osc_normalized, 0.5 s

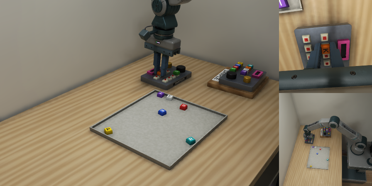R 674 -104 861, 3 0 -100, 100 -3 3, 17. Base. Camera 81 780 1318, 54 -71 -45, -79 -62 2

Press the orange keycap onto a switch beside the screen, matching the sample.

[0.001, -0.001, -0.061, 0.000, 0.000, 0.000, 0.87, 0.000, 0.000, 0.000]
